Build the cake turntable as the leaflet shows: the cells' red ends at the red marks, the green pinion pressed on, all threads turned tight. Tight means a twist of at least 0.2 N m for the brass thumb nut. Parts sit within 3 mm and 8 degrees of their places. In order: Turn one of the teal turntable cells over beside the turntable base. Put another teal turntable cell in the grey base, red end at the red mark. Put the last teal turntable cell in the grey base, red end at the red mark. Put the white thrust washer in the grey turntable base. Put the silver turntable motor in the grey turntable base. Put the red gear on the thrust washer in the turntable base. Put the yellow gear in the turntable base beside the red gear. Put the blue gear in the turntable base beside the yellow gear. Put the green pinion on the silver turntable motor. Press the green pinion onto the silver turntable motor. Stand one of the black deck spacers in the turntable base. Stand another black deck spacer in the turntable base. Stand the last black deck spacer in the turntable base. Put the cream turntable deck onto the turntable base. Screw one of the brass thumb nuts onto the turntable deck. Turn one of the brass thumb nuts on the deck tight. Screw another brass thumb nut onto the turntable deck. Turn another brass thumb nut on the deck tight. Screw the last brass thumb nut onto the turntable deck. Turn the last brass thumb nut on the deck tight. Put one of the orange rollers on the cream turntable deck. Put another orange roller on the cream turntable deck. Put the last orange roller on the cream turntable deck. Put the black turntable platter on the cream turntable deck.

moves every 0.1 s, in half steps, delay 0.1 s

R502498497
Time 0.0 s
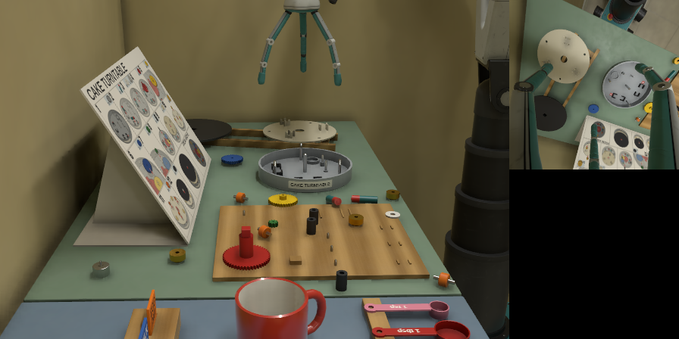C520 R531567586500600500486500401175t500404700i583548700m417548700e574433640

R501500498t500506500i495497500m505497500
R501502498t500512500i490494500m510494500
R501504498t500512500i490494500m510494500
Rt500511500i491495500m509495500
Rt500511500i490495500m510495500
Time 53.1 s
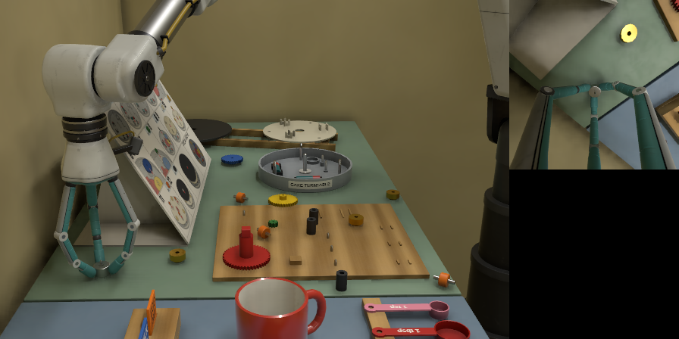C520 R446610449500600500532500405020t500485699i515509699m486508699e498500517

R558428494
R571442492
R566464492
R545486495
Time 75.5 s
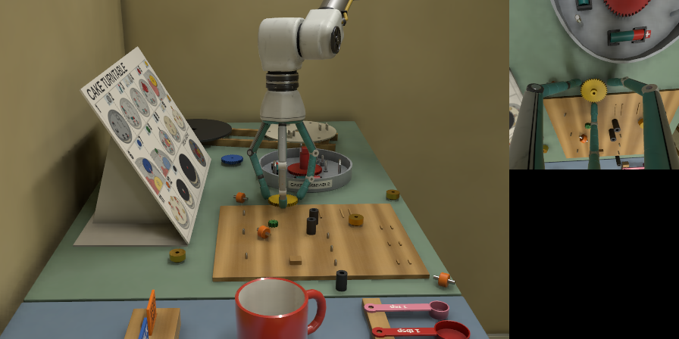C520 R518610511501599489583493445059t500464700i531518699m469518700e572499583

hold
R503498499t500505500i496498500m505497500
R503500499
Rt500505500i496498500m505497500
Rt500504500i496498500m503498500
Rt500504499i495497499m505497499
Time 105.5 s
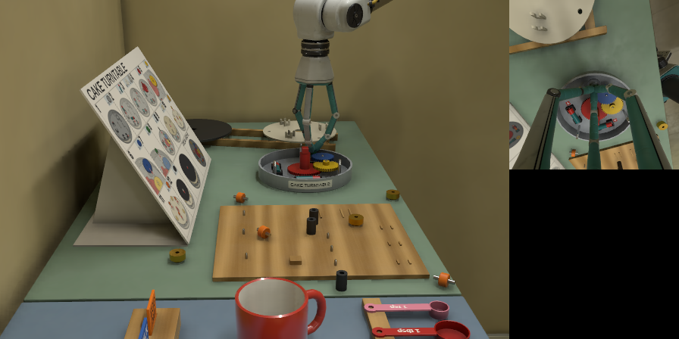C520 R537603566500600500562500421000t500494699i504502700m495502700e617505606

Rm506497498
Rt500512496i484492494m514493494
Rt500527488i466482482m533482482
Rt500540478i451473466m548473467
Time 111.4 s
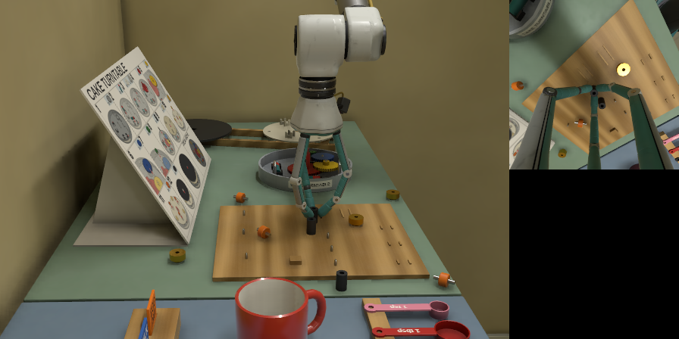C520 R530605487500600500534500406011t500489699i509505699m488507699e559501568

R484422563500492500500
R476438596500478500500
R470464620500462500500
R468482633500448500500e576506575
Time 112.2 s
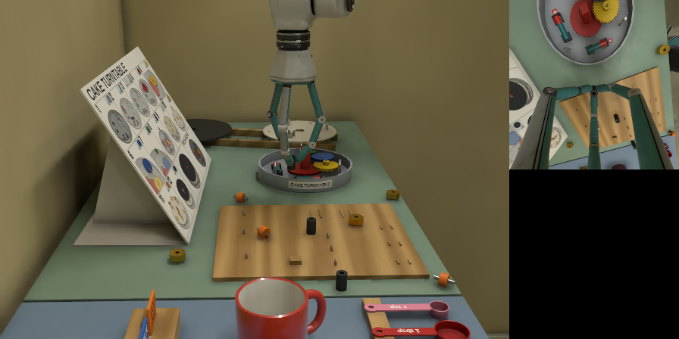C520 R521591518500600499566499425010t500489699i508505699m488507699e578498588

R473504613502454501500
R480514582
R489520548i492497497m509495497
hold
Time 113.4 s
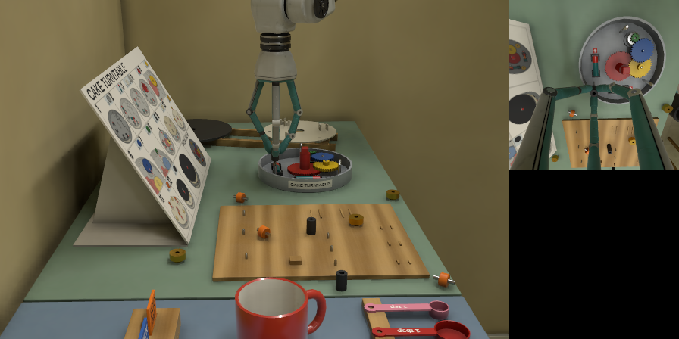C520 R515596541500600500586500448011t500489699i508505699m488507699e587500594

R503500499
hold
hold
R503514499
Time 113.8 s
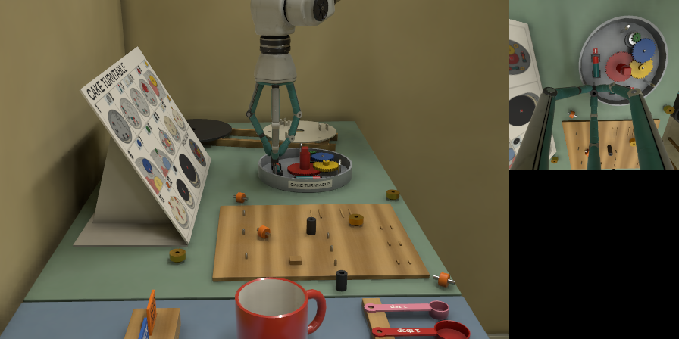C520 R515597541500600500586500448011t500489699i508505699m488507699e587501594

R503532499t500505499m510496497
R503544499
R504544498
R502530497t500504499i493497498m508495497
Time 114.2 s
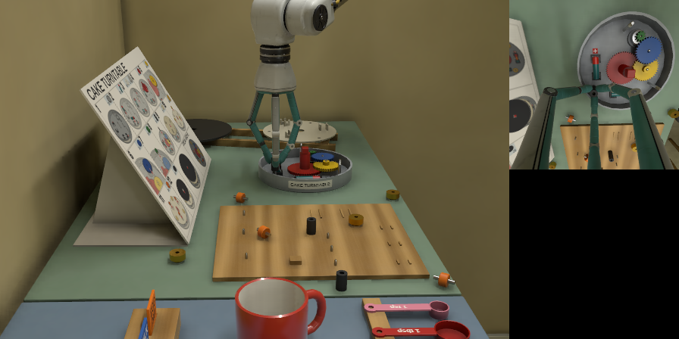C520 R515602541500600500585500448010t500490699i508505699m488508699e586501593

Rt500502499i495498498m507496497
R503500499
Rm508496497
hold
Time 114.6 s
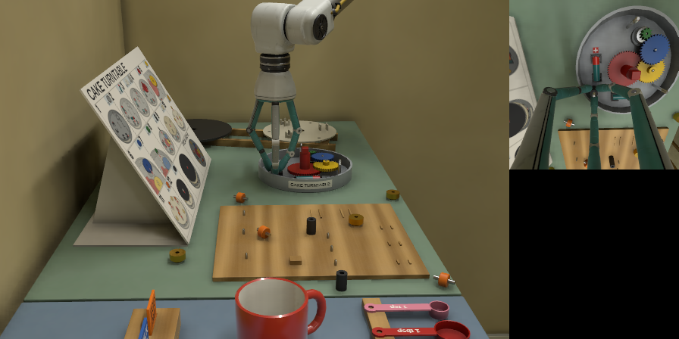C520 R515605541500600500586500448011t500489699i509505699m488507699e585502593

hold
hold
R503500499t500502499i495499499m506497498
R503502499t500501500i498500500m502499500
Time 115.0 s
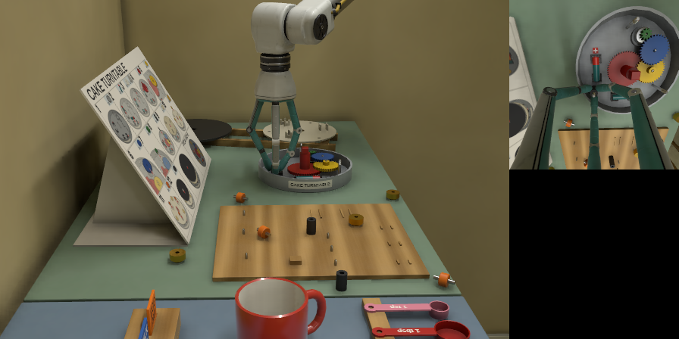C520 R515605541500600500586500448011t500489699i509505699m488507699e585502593

Rt500499500i501500500m499500500
R503496499i501501500m499501500
R503482499t500498500i502501500m499501500
R504466498t500497500i502501500m498501500
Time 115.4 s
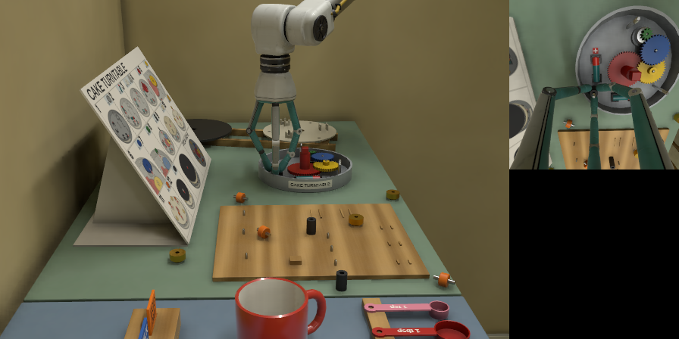C520 R515606541500600500586500448014t500487699i510506699m486508700e585502593

R504452498t500495500i505503500m496502500
R504450498t500495500
R501462498m499500500
Ri502501500
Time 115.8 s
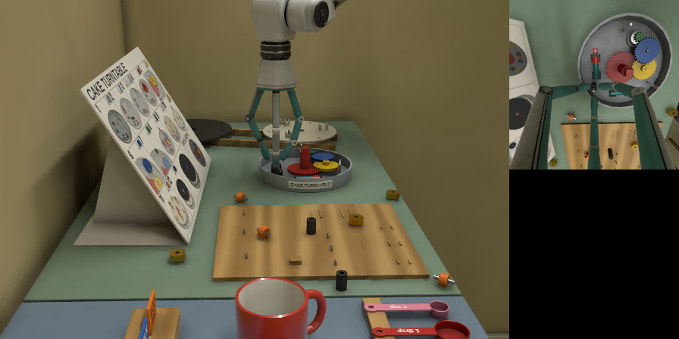C520 R515599541500600500586500448024t500482699i515508699m483510700e587501594

R503492499i501501500
hold
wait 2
R506490483t500497500i503502500m497501500
R510482461t500491500i507504500m493504500
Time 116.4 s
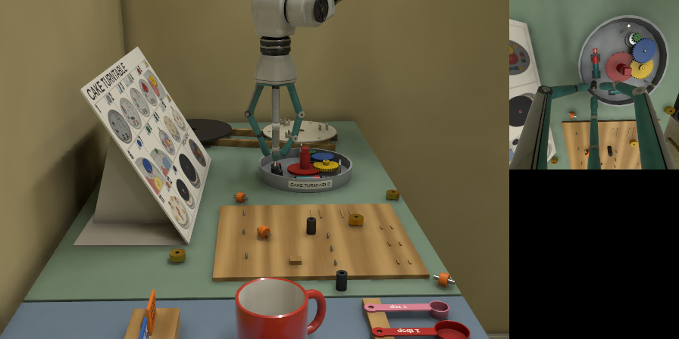C520 R515597541500600500586500448025t500481699i516509700m484509699e587501594

R518482424i507504500m493504500
R524488393
R530496371e437486457
R533498363e429482447
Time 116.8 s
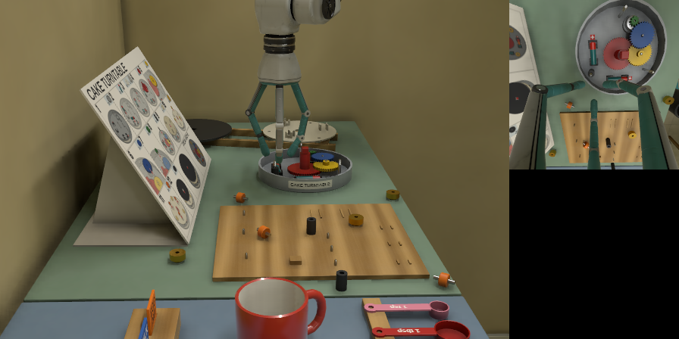C520 R517595531500600500585500448042t500472699i523513700m477513700e583500591

R532496360
R534496361
R534496361
R534498361e427488420
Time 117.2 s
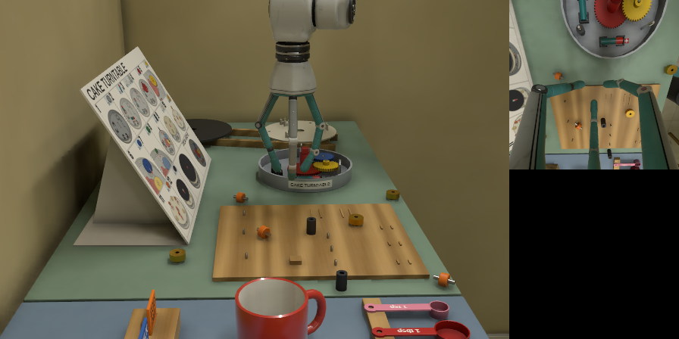C520 R522595508500600500585500448042t500472699i524514700m476513700e571498581

R531498362
R530502368
R524516400
R517530438
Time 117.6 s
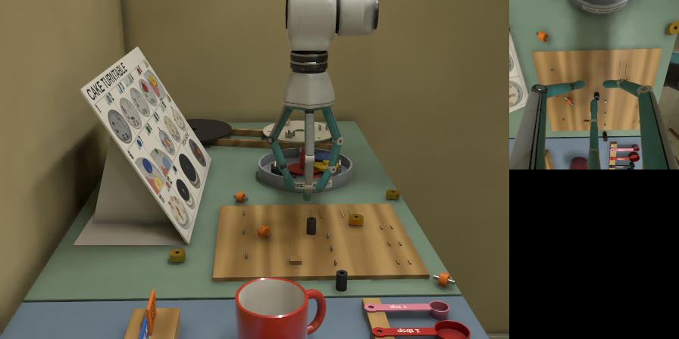C520 R527596484500600500586500448042t500472699i524514700m476513700e558496566

R509528475
R505516491
hold
hold
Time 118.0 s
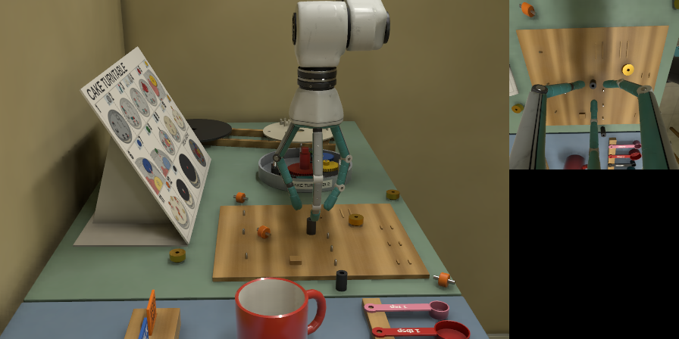C520 R529600476500600500586500448042t500472699i524514700m476513700e554498559

hold
R500508504t500502500i497499500m503499500
R498520508t500505500i495497500m505498500
R498532508
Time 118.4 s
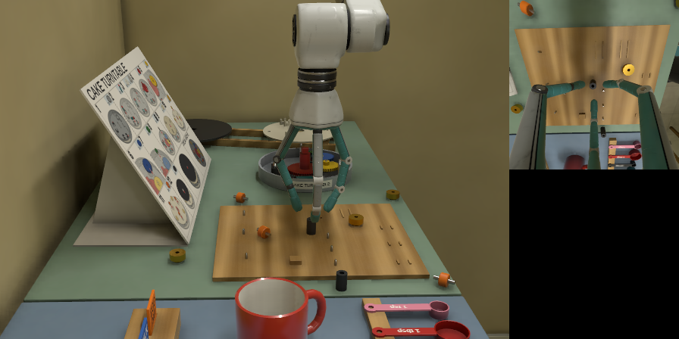C520 R529601476500600500586500448040t500473699i522513700m478513700e554498560

R498532503t500505500i496497500m504497500
R503522499t500505500i496497500m504497500
Rt500505500i495498500m504497500
R503500499t500505500i495498500m504498500
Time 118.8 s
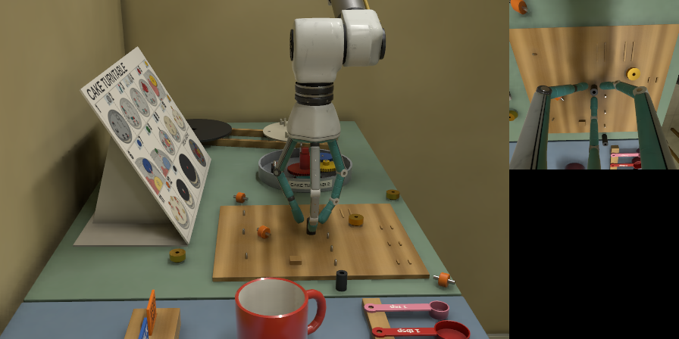C520 R528606477500600500586500448026t500480699i517509700m483510700e554501559

Rt500505500i495498500m504498500
Rt500505500i496497500m504498500
Rt500505500i496497500m504497500
Rt500505500i496497500m504497500
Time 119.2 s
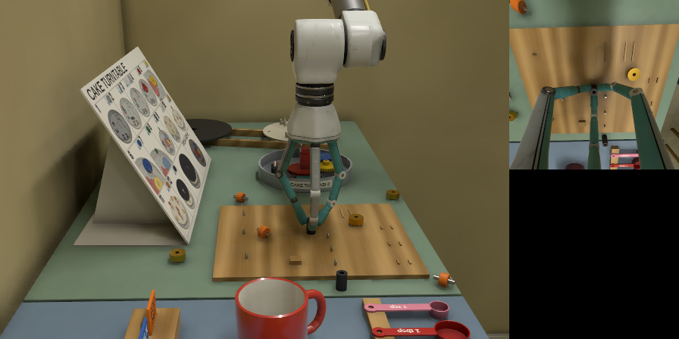C520 R528606477500600500586500448014t500487700i511506700m488507700e554501560

Rt500501499i497498499m502499499
Rt500505498i492495497m508496497
Rt500507497i491494496m509495496
R503488499i491495496
R503472499
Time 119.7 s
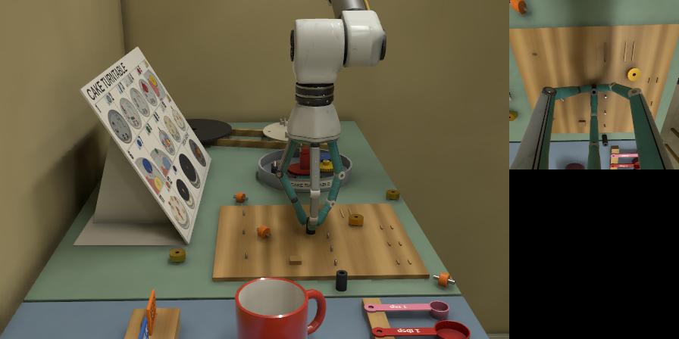C520 R528606477500600500586500448011t500488699i510506700m489506699e554501560

R506448509t500506498
R513424529i492495497e526468542
R523422561e544468569
R532436593
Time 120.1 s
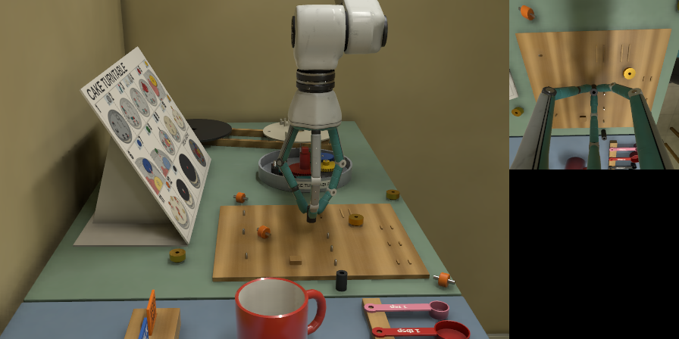C520 R529600479500600500585500448011t500488699i510506699m489506699e555498562

R541462617501500498500
R543482628
R546492632
R546498632
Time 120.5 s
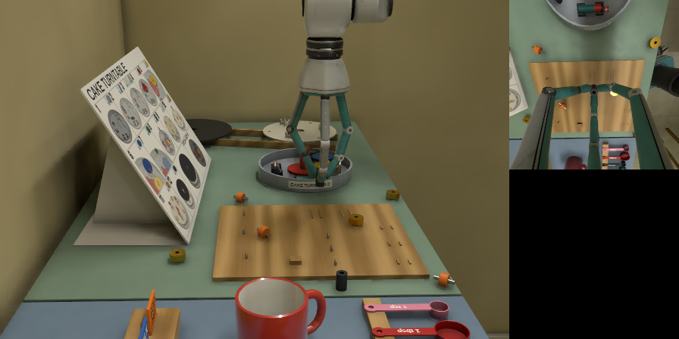C520 R534591497500600499586500448011t500488699i510506699m489506699e569497579

R546498632
R544498631
R545498629
R544498626
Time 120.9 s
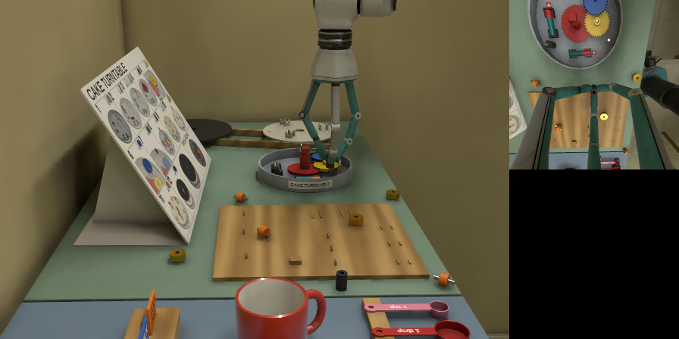C520 R542591520500600499586500448011t500488699i510506699m489506699e590501596

R541504610i493494497e624524546
R529514579e590520530
R517518545
R507514519
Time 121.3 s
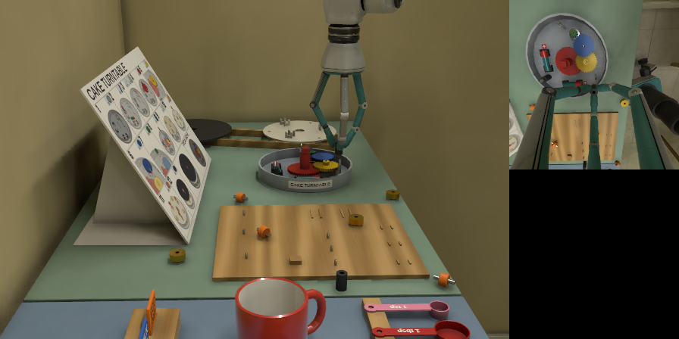C520 R548592539500600499586500448011t500488699i510505699m489506699e611505604

hold
hold
hold
hold
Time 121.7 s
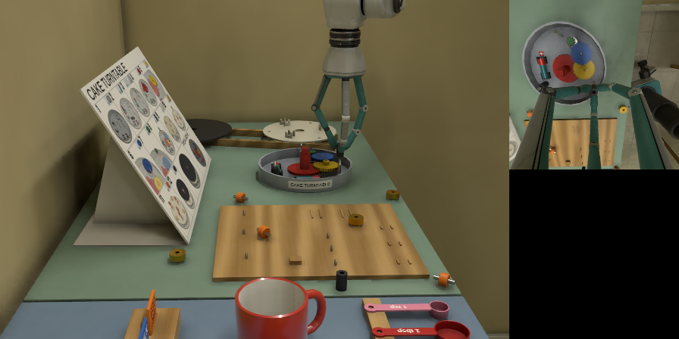C520 R549594542500600500586500448011t500488699i510505699m489506699e613505605

hold
hold
R501498498
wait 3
R502502497
R505508496
R505512496
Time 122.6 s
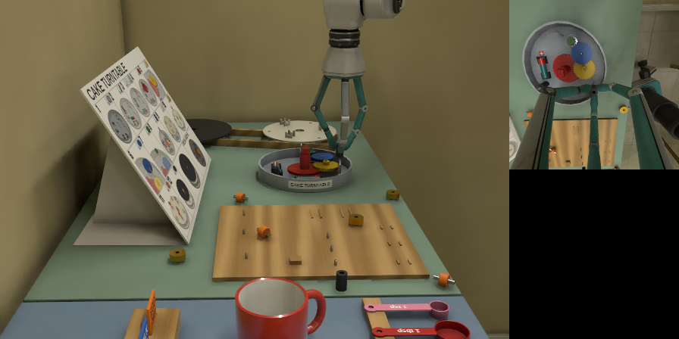C520 R549595542500600500586500448011t500488699i510505699m489506699e613505605

R504512498
hold
hold
hold
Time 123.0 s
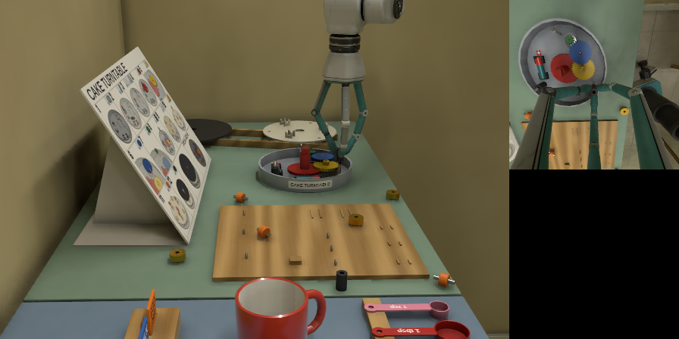C520 R549597541500600500586500448011t500488699i510505699m489506699e612505605

hold
R503516499
R503532499
R503546499i492495496m507495497
R503542499
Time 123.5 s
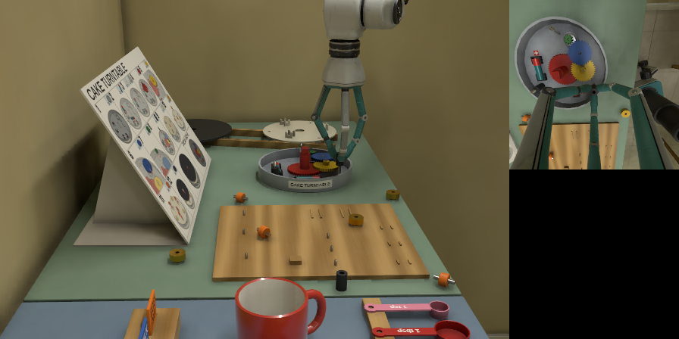C520 R549600542501600500586500448011t500488699i510505699m489506699e612505605

R503528499
R503514499
hold
hold
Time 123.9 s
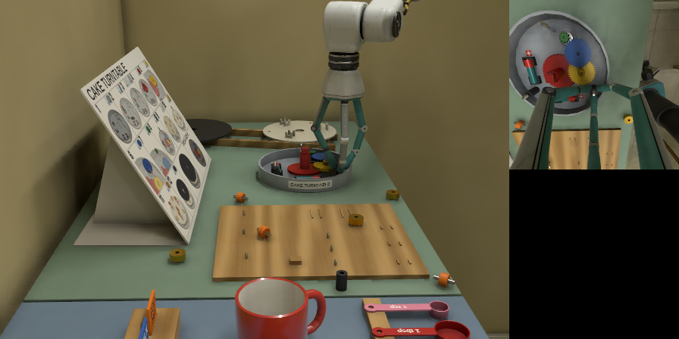C520 R549605542500600500586500448011t500488699i510506699m489506699e610505604

hold
R501498498t500505499i494496498m506496498
R501500498t500502499i498499499m502499499
Rt500499500i501500500m499500500
R503498499t500499500i501501500m499501500
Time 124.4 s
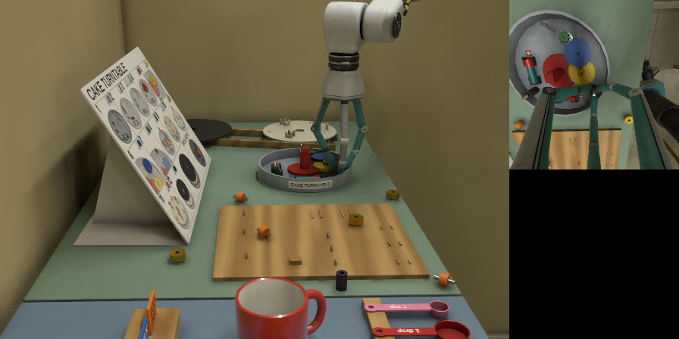C520 R549605542500600500586500448012t500487699i510506699m489506699e610505604

R504484498t500498500i502501500m498501500
R504468498t500497500i502501500m498501500
R504454498t500496500i503501500m497502500
R503450499i503502500m497502500e520506505
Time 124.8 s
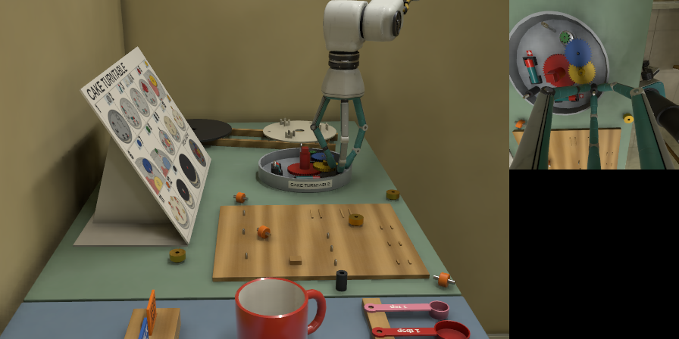C520 R549604541500600500586500448017t500485699i512507699m487507699e610505604

R501462498t500498500i503502500e516506505
Re511510502
hold
hold
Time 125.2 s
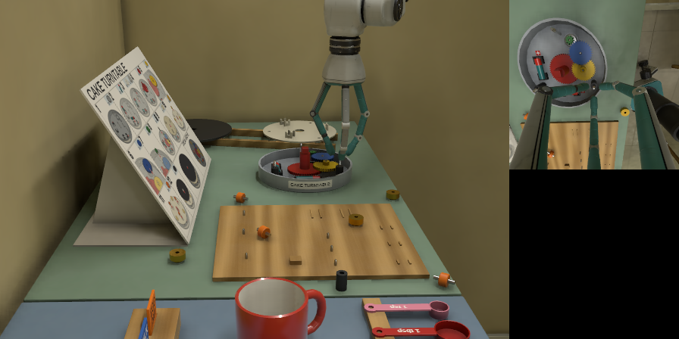C520 R549597541500600500586500448024t500482699i516509699m484509699e612505605

hold
hold
R501490484t500494500i505503500m495503500
R498482466t500491500i508504500m492505500
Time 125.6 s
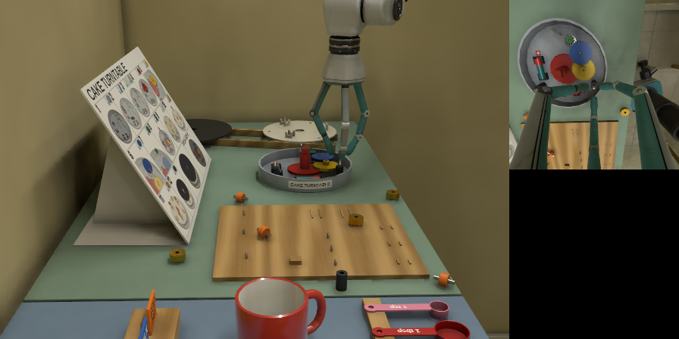C520 R549597541500600500586500448025t500481699i516510699m484509699e612506605

R494482430
R488488401m497502500
R486496378
R485498368
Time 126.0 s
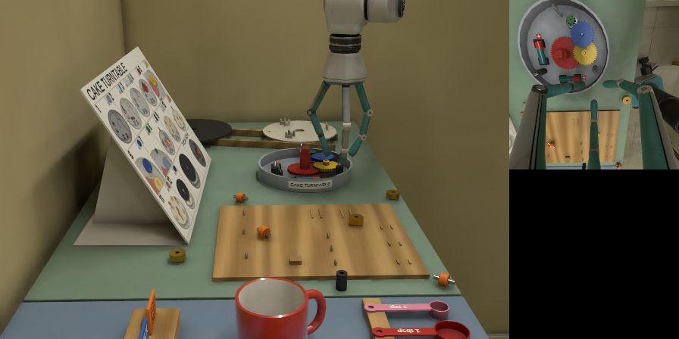C520 R547595530500600500586500448042t500473699i524513699m476514700e604504602

R487498365
R489498366
R487498365
R487498365
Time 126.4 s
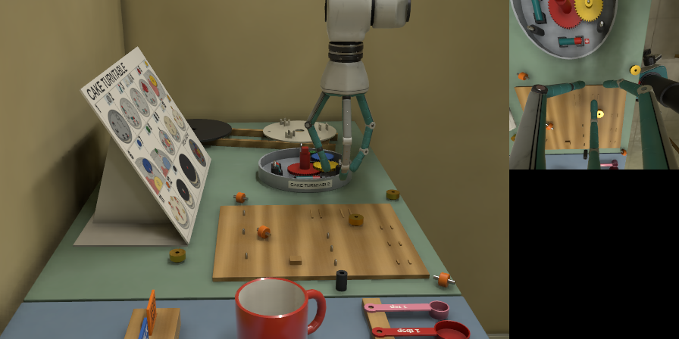C520 R544595507500600501586500448042t500473699i524514699m476514700e581500590

R487498365e399482400
R484496366
R486496367
R486496367
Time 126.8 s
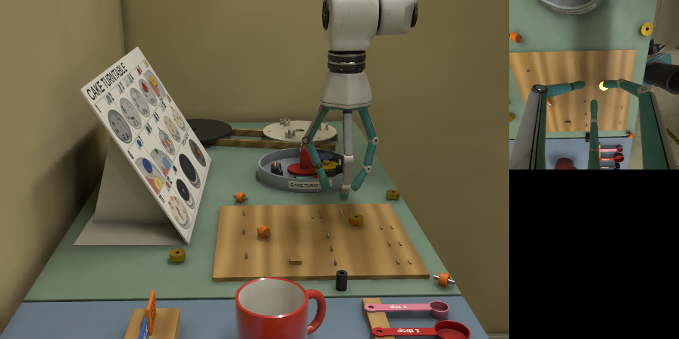C520 R541595484500600501586500448042t500473699i524514699m476514700e562497572

R487498365
R486498367e441496379
R486498367e451494381
R486498367
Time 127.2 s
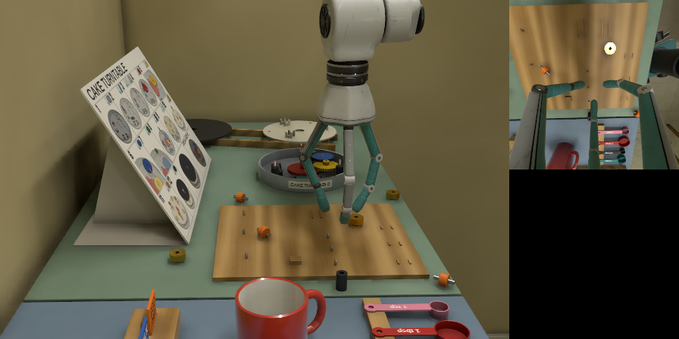C520 R538596462501600501586500448042t500473699i524514699m476514700e549496551

R487502369
R488516382
R493530416
R496538453
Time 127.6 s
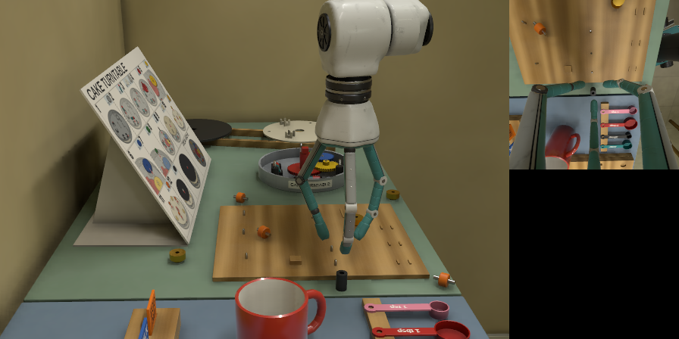C520 R535597440501600501586500448042t500473699i524514699m476514700e543496529

R502532482
hold
hold
hold
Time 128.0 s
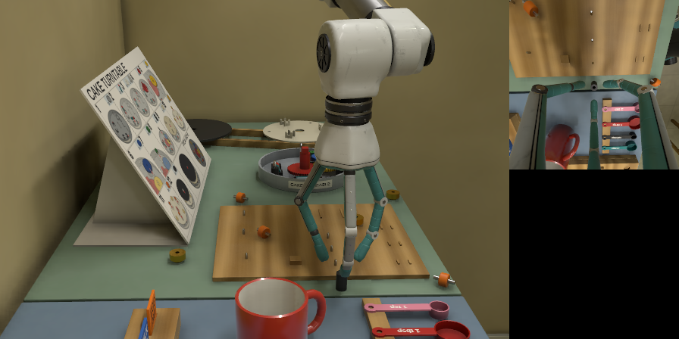C520 R535602436500600500586500448042t500473699i524514699m476514700e542500523

hold
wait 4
R503510499t500504500i496498500m504498500
R503522499
R504532500t500504500i496498500m504498500
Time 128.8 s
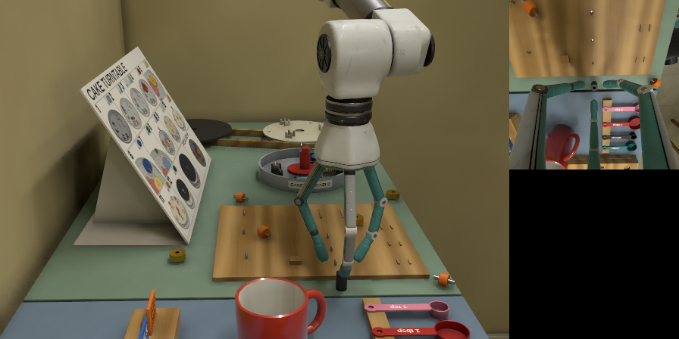C520 R535602436500600500586500448040t500474699i523513699m477513700e542500523

R503530499t500504500i496498500m504497500
R503522499t500504500i496498500m504497500
Rt500504500i496498500m504498500
Rt500504500i496498500m504498500
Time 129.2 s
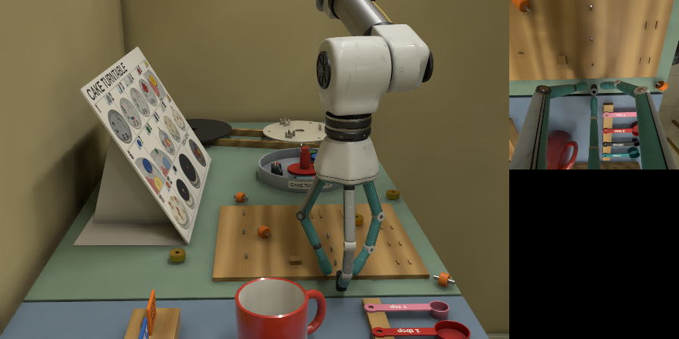C520 R535608437500600500586500448028t500480699i518510699m483510699e542503523

Rt500504500i496498500m504498500
Rt500504500i496498500m504498500
Rt500504500i496498500m504498500
Rt500504500i496498500m504498500
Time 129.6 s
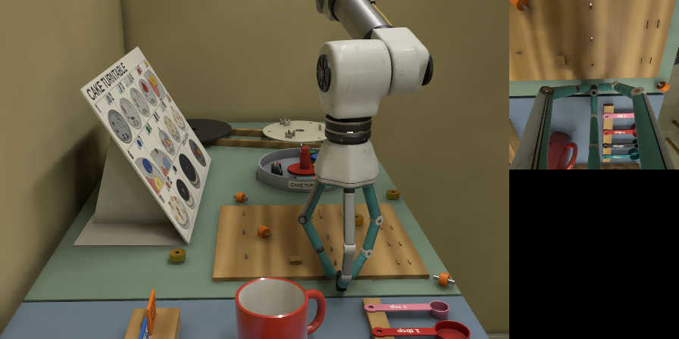C520 R535608437500600500586500448017t500485699i513508699m487507699e542504522

Rt500504500i496498500m504497500
Rt500501500i498498499m503498499
Rt500505498i493495497m508495497
R503488499t500506497i492495496m509495496
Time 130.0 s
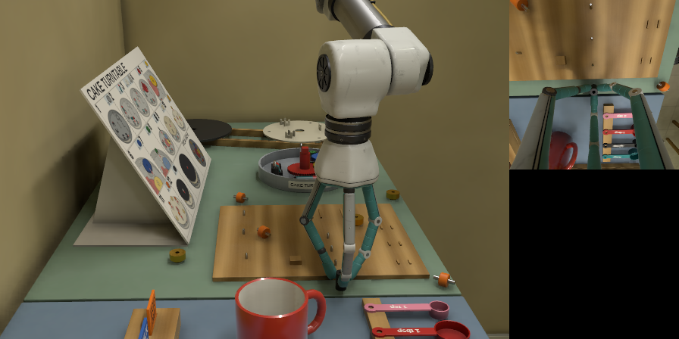C520 R535608437500600500586500448012t500487700i511506700m490506700e542504523

R503472499
R502444504m507495497
R503414511
R501404536e508446552
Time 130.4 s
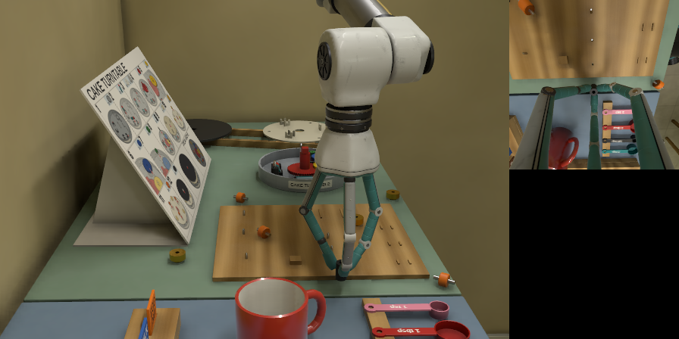C520 R535603437500600500586500448011t500487699i510506699m491506699e542502523

R500414573
R498440609
R499466631
R499484638e548492635
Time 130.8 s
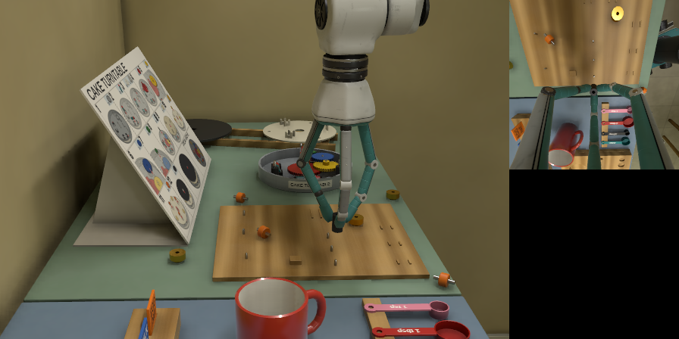C520 R535590450500600499586500448011t500487699i510506699m490506699e544494536

R498494640e556498631
R498498637e562504628
R498500637e570510626
R498498637e579510619
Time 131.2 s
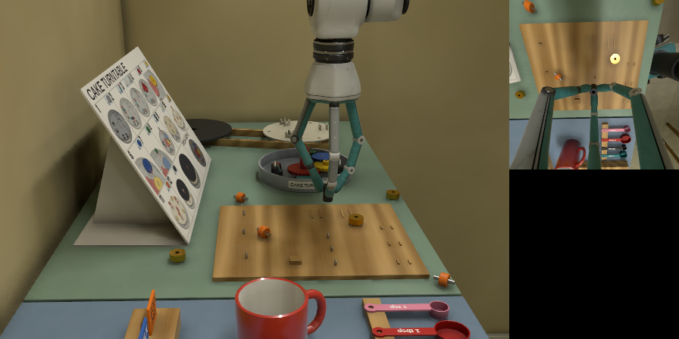C520 R534589474500600499586500448011t500487699i510506699m490506699e553493558

R498498637e586510616
R499498638e594514607
R499498638e600518601
R499498638502498501500e602520594
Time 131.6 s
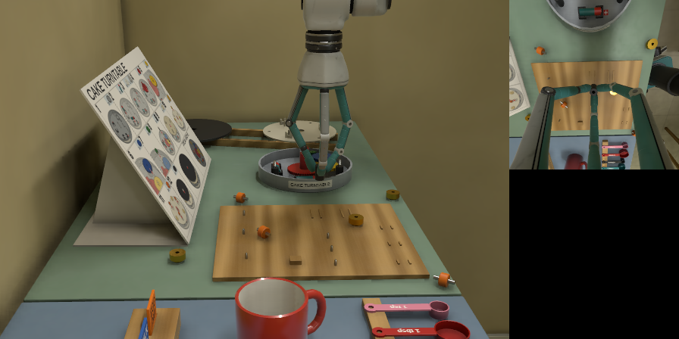C520 R533589498500600499586500448011t500487699i510506699m490506699e567495578

R497498639
R497498639
R497496639i494495498m507494497
R498498640
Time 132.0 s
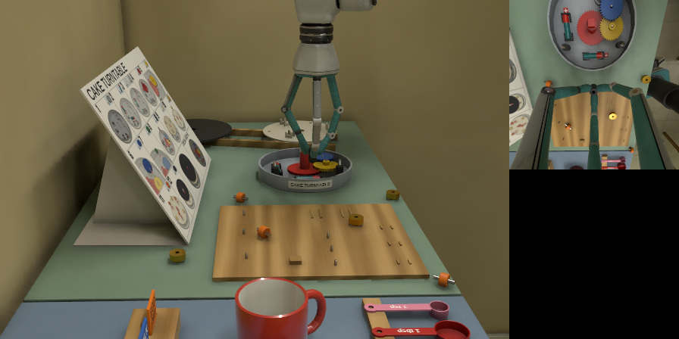C520 R532589522500600499586500449011t500487699i510506699m490506699e585498593

R499498638
R498498640
R497498639e584518531
R496498636e576518526
